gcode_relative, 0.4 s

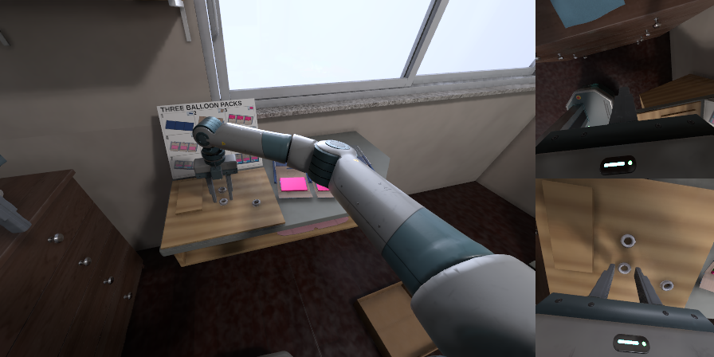R 656 70 41, 0 0 -100, 6 -100 0, 46. L 468 468 212, 0 0 -100, 100 0 0, 0. Base. Head -9 40. Camera 139 -11 558, 75 -12 -65, -16 -99 0

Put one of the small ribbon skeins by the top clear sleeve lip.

T1 G91 G1 X0.2 Y1.0 Z-11.9
